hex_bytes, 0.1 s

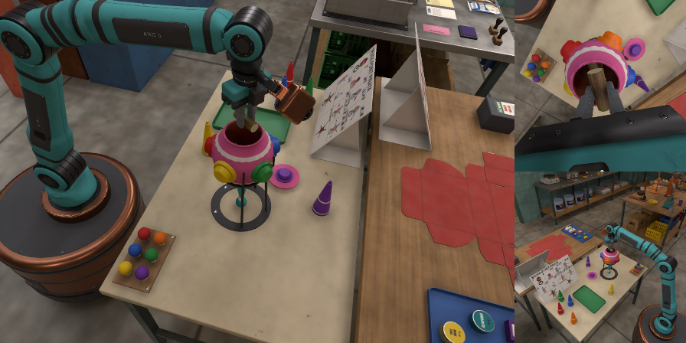R 3 562 630, 0 100 0, 76 -1 65, 24. Base. Camera 928, 4 77 64, 100 -6 0

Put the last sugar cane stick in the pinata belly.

7FD7FD8BD800800800D16800800800
